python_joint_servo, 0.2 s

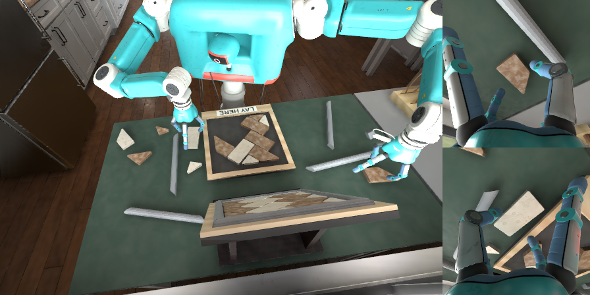R joints 61 34 -58 115 -109 104 166, 367 -103 56, 0 0 -100, -17 99 0, 63, tips 0 -38 123, 92 0 112, 0 38 123, -93 0 111. L joints 56 93 -72 92 -82 69 -146, 410 558 55, 0 1 -100, -92 -40 -1, 63, tips 0 38 123, 96 0 109, 0 -39 123, -96 0 109. Torso joints 405. Base. Camera 832 152 629, -57 -16 -81, -21 98 -5
right.servo_j([1.064, 0.589, -1.009, 2.013, -1.908, 1.811, 2.896])
right.gripper.move(0.063)
right.move_thumb(0.000, -0.038, 0.123)
right.move_index(0.092, 0.000, 0.112)
right.move_middle(0.000, 0.038, 0.123)
right.move_ring(-0.093, 0.000, 0.111)
left.servo_j([0.976, 1.626, -1.252, 1.598, -1.428, 1.207, -2.548])
left.gripper.move(0.063)
left.move_thumb(0.000, 0.038, 0.123)
left.move_index(0.096, 0.000, 0.109)
left.move_middle(0.000, -0.039, 0.123)
left.move_ring(-0.096, 0.000, 0.109)
torso.move(0.405)
base.move(0.000, 0.000, 0.000)

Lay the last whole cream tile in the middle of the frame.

right.move_index(0.096, 0.000, 0.108)
right.move_ring(-0.096, 0.000, 0.108)
left.servo_j([0.963, 1.630, -1.247, 1.563, -1.414, 1.206, -2.687])
left.move_index(0.095, 0.000, 0.109)
left.move_ring(-0.095, 0.000, 0.109)
base.move(0.000, 0.000, 0.001)
